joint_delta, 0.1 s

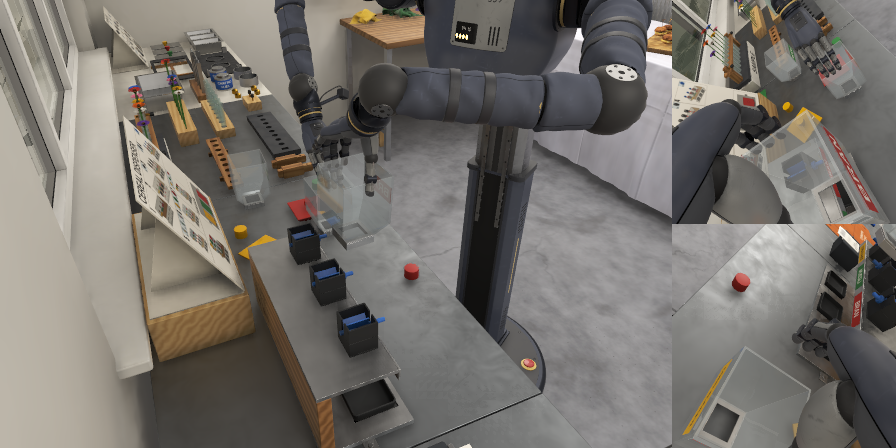R joints 7 94 -66 124 -81 8 123, 254 -317 179, 0 0 -100, 50 87 0, 96, tips 15 -25 115, 21 119 116, 4 120 117, -12 120 113, -28 117 92. L joints 77 19 -77 78 111 -73 -61, 506 -37 379, -1 -8 -100, 41 91 -7, 96, tips 8 20 119, 21 -94 125, 3 -95 125, -13 -94 122, -28 -114 95. Torso joints 889. Base. Camera 1151 461 819, -63 -54 -56, -62 78 -5

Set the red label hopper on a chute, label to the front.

R500500500501498499501500t500500500i500499500m499500500r500500500l500500499 L516404508410503494473489t498493502i500506501m500504500r501505500l500500500 B500500500
